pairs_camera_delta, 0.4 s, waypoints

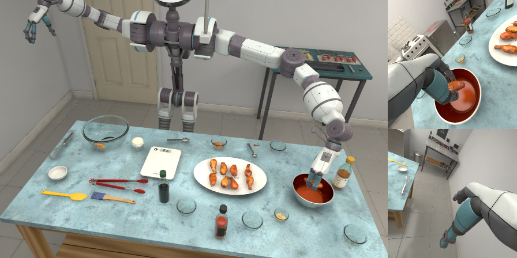R -878 -537 1664, -3 80 60, -54 49 -68, 119, tips 21 -14 152, 30 130 154, 6 130 155. L 530 234 1274, -2 79 62, 54 -51 67, 31, tips 22 -31 153, 30 -83 155, 6 -83 155. Base. Camera 1060, 3 -79 -61

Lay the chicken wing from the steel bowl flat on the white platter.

R: position x=+0 y=+0 z=+0 thumb thumb_x=+0 thumb_y=+0 thumb_z=+0 index index_x=+0 index_y=+0 index_z=+0 middle middle_x=+0 middle_y=+0 middle_z=+0 | L: position x=-90 y=-56 z=+9 rotation rx=+2.9 ry=+23.2 rz=+13.4 grip=-15 thumb thumb_x=+1 thumb_y=-10 thumb_z=-2 index index_x=+0 index_y=+6 index_z=-1 middle middle_x=+0 middle_y=+3 middle_z=-1 | base forward=+0 left=+0 turn_left=+0.0
